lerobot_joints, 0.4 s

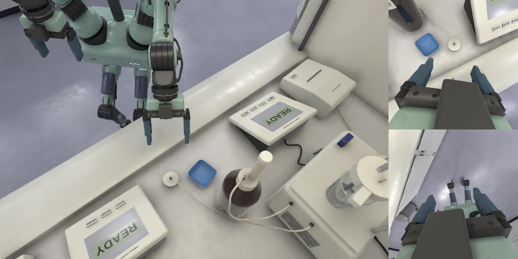R joints -49 35 -14 43 -15 105 31, 363 24 202, 0 0 -100, 0 -100 0, 94. L joints 5 25 -2 57 -19 51 1, 550 364 106, 55 11 -83, 16 -99 -2, 94. Torso joints 214. Camera 876 449 709, -52 -2 -85, -11 99 4
{"right_j1.pos": -48.5, "right_j2.pos": 35.0, "right_j3.pos": -14.0, "right_j4.pos": 43.3, "right_j5.pos": -14.8, "right_j6.pos": 105.4, "right_j7.pos": 31.3, "right_grip.pos": 100, "left_j1.pos": 4.9, "left_j2.pos": 24.6, "left_j3.pos": -2.0, "left_j4.pos": 57.3, "left_j5.pos": -18.8, "left_j6.pos": 51.2, "left_j7.pos": 0.7, "left_grip.pos": 100, "t1.pos": 213.9}

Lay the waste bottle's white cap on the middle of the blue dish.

{"right_j1.pos": -48.5, "right_j2.pos": 35.1, "right_j3.pos": -14.0, "right_j4.pos": 43.2, "right_j5.pos": -14.8, "right_j6.pos": 105.5, "right_j7.pos": 31.3, "right_grip.pos": 100, "left_j1.pos": 5.7, "left_j2.pos": 28.3, "left_j3.pos": -4.1, "left_j4.pos": 61.6, "left_j5.pos": -20.3, "left_j6.pos": 32.9, "left_j7.pos": 5.3, "left_grip.pos": 100, "t1.pos": 213.9}
